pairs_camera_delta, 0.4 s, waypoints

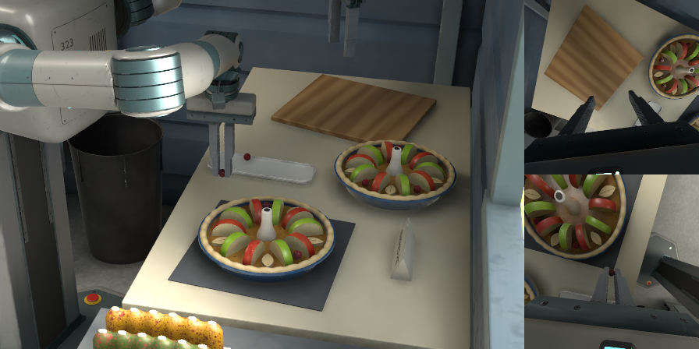R -81 -11 1727, -1 86 51, -99 -10 14, 13. L 184 -303 1980, -1 86 51, 32 48 -82, 80. Base. Camera 958, 1 -86 -51

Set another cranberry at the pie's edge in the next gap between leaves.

R: position x=+0 y=+46 z=-87 rotation rx=-0.4 ry=+5.0 rz=+2.9 grip=-1 | L: position x=+0 y=+0 z=+0 rotation rx=+0.1 ry=+0.0 rz=+0.0 | base forward=+0 left=+0 turn_left=+0.0
